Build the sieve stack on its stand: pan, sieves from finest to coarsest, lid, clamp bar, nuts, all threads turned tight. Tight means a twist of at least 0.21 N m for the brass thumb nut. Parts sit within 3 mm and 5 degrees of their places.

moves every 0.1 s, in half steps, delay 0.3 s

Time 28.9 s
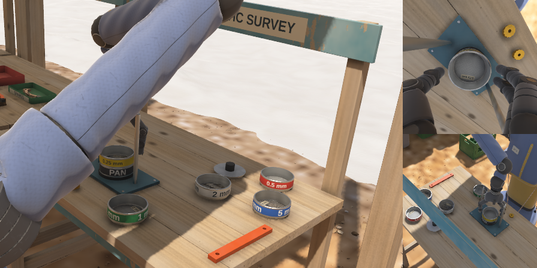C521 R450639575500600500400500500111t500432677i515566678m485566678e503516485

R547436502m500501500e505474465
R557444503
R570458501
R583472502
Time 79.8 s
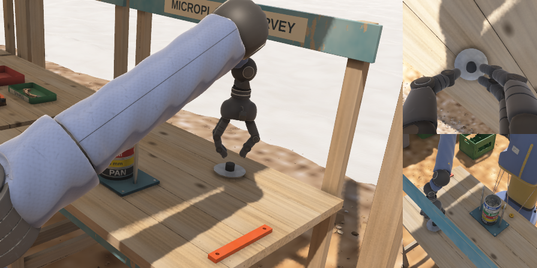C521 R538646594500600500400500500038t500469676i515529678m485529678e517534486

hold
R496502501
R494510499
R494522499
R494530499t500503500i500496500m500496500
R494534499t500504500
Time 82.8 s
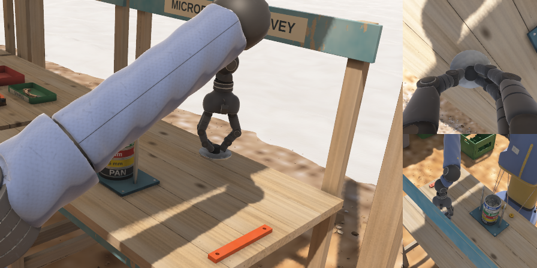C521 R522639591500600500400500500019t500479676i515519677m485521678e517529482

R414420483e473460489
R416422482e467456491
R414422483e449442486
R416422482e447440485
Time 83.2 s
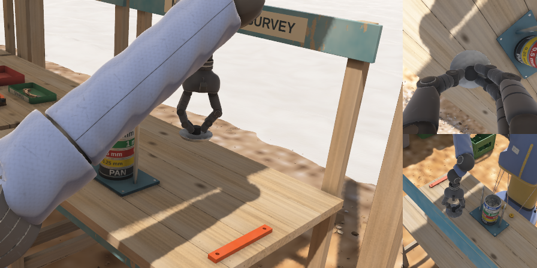C521 R504621587500600500400500500018t500479676i515519677m485521678e511516477

R414420480e455450487
R414424480e461458488
R413434482e447450485
R411446483e448456487
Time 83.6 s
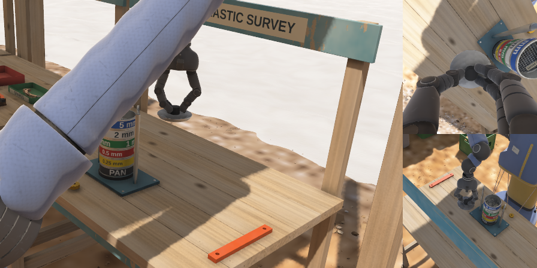C521 R488607583500600500400500500018t500479676i515519678m485521678e503506473

R413462482e467474493
R420482482e486492500
R427502484
R433516487
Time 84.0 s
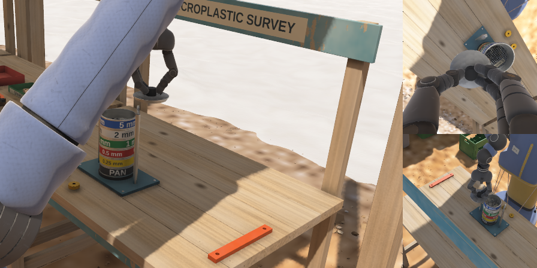C521 R470594580500600500400500500018t500479676i515519678m485521678e492495469

R442528489
R452532489
R466536492
R478534496
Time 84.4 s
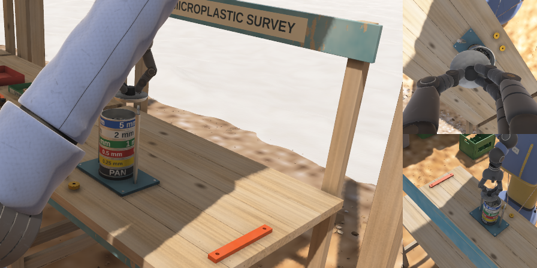C521 R456595577500600500400500500018t500479676i515519678m485521678e489493470

R486526497
R492516498
hold
hold
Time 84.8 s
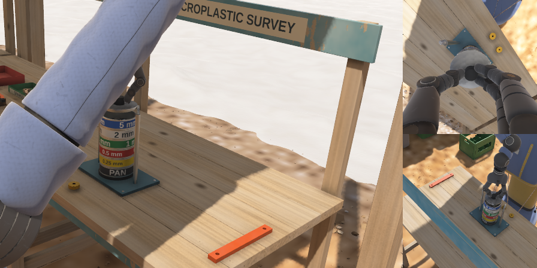C521 R450603575500600500400500500018t500479676i515519678m485521678e491497473

R497498499
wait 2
Rt500510496m500489496
R499500498
R499504498
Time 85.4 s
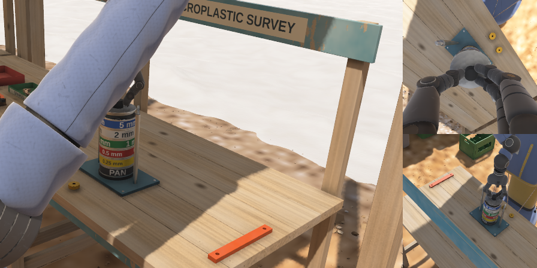C521 R450605575500600500400500500018t500479676i515519678m485521678e492498473

R499506498
R499508498
R497508499e504504502
R497508499
R496508498
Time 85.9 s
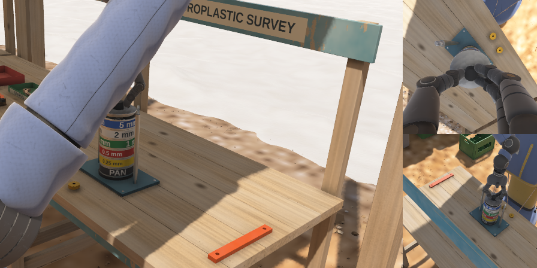C521 R450606575500600500400500500018t500479676i515519677m485521678e493499474

R497510499
R497508499
hold
hold
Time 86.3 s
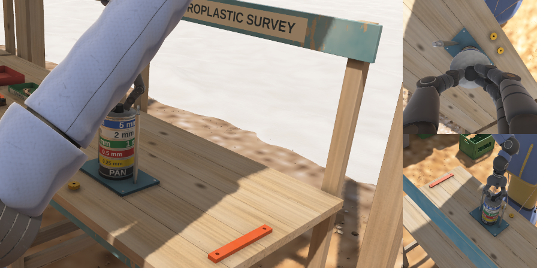C521 R450608575500600500400500500018t500479676i515518677m485521678e493499474

hold
Rt500505498i500497499m500495498
R497496499t500501500i500499500m500499500
Rt500499500i500502500m500502500
Rt500497500i500503500m500503500
Rt500496500i500504500m500504500
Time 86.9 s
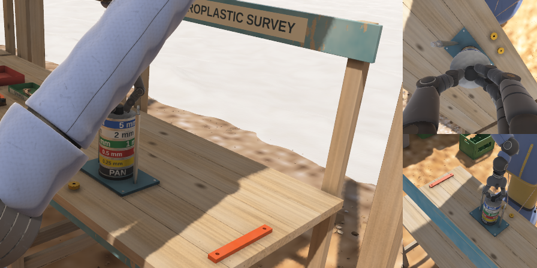C521 R450609575500600500400500500019t500478676i515519678m485521678e494500474

Rt500493500i500509500m500507500
hold
Rm500504500
hold
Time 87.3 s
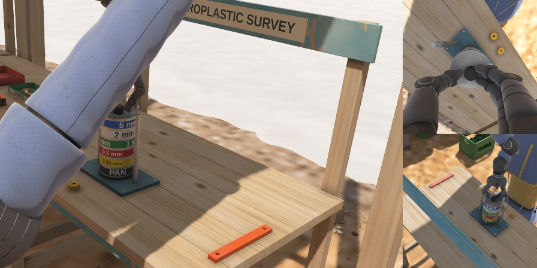C521 R450609575500600500400500500028t500473677i515523678m485526678e494499474

R496494501
R497486499
R501476497
R506468491500502500500
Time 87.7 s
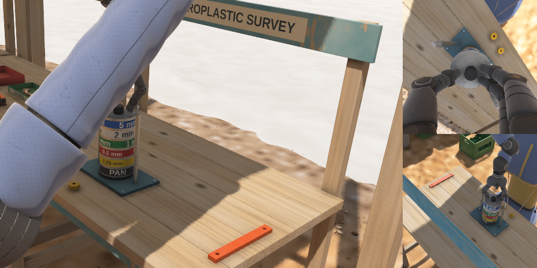C521 R450609575500600500400500500037t500470677i515529678m485529678e494499474

R513462484500506500500
R525458476500508500500
R535458467499508498500e514482457
R543458457499510498500e520480448
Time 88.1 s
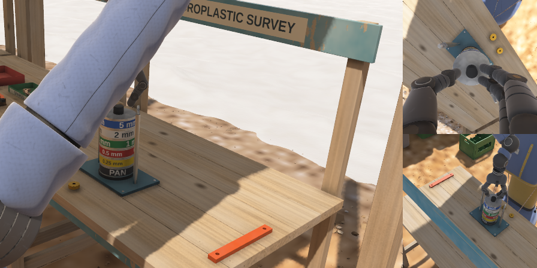C521 R452603573500600500400500502037t500469677i515529678m485529678e494497470

R552464448500514500500e532486440
R562474441500516500500
R567490435499516498500
R570506431499518498500
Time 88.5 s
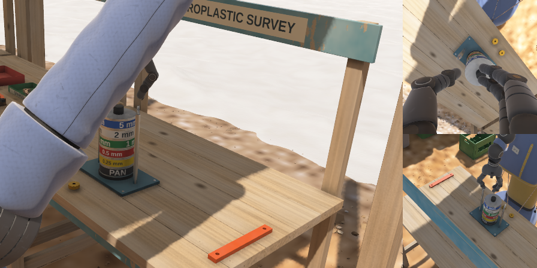C521 R460595566500600500400500508037t500469677i515529678m485530678e496493463

R571522433499518498500e561518437
R571532433497518499500e561524437
R569542434497518499500e561530440
R567550435500518500500e562536441
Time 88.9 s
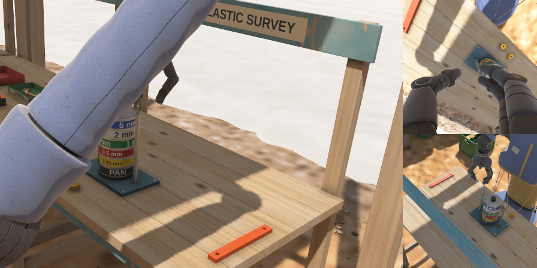C521 R477595550500600501403500522037t500469677i515529678m485530678e510494444

R564556438500518500500e561540444
R562560439499518498500e559544448
R564562440499518498500e556546448
R564560440499518498500e554546444
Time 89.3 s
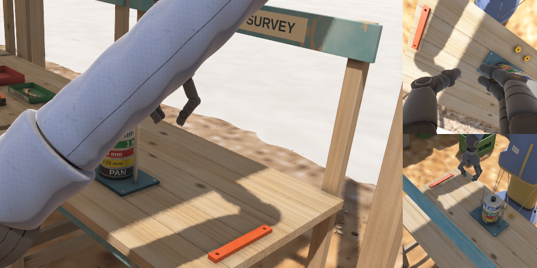C521 R490604538500600500406499533037t500469677i515529678m485530678e519499435

R562562439500518500500e553548443
R562562439500518500500e549548440
R565562439499520498500e547550442
R564560438499518498500e543552442
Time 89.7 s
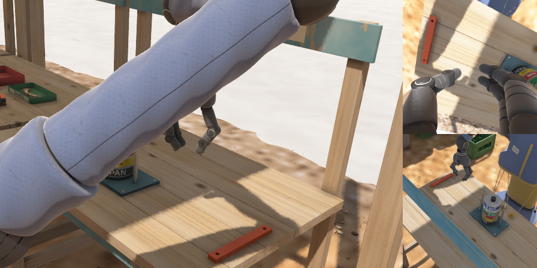C521 R505619524500600500412500547037t500469677i515529678m485530678e533510420

R564560440499518498500e540552442
R562562439499518498500e537552441
R560558443499518498500e534552443
R556554448502516499500e530550444
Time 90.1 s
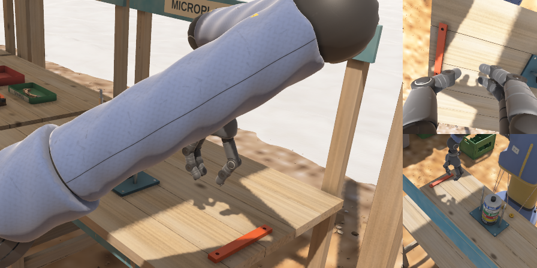C521 R518631513500600500418500557037t500469677i515529678m485530678e540517410

R548546453501514497500
R540538459499512498500
R532530469499510498500
R525524476500508500500
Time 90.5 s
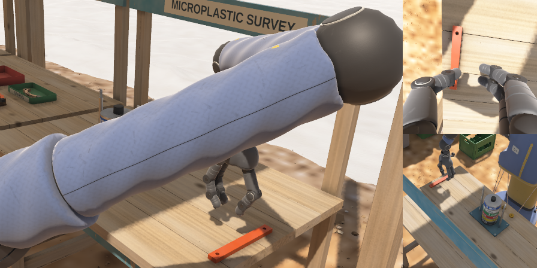C521 R532645500500600500426500568037t500469677i515529678m485530678e548529396

R515516483
R508508490499502498500
R502502496499502498500
hold
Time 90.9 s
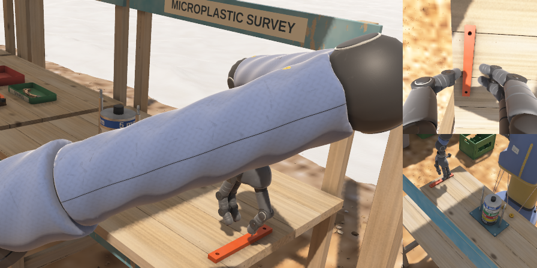C521 R537650495499600500430500572037t500469677i515529678m485530678e550534391

hold
R497496499
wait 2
R496502501
R496508501
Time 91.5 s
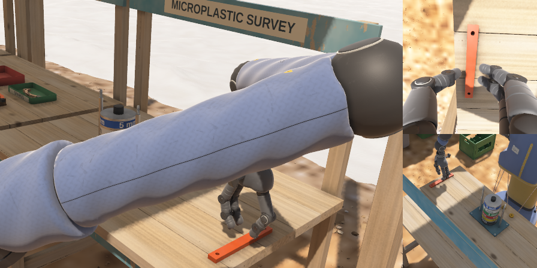C521 R538651494500600500431500572037t500469677i515529678m485530678e550535390

R497518502e506510501
R497526502e507512503
R496530501e509518503
R496530498e512522504
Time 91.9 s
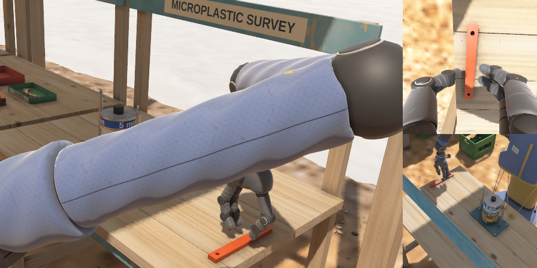C521 R538653494500600500431500572037t500469677i515529678m485530678e551535391

R497524499e510518501
R497514502502500499500
R496506501
R497502499
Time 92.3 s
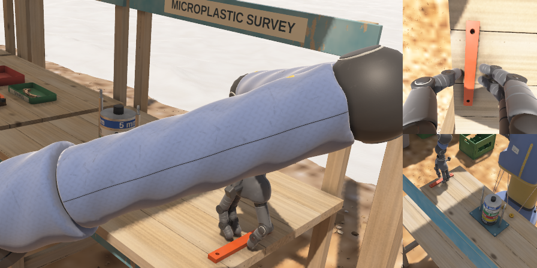C521 R538659494500600499431500572037t500469677i515529678m485530678e552537392

hold
hold
Rt500504500i500496500m500495500
hold
Rt500505500i500496500
